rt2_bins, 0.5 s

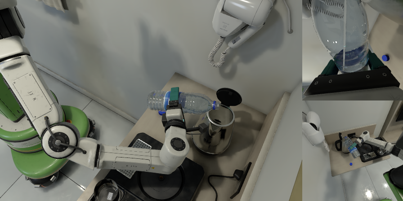R 804 228 200, -43 88 -21, 34 -6 -94, 77. Camera 994 -249 936, -30 47 -83, 84 54 0

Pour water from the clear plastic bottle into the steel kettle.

0 126 127 143 119 163 127 73
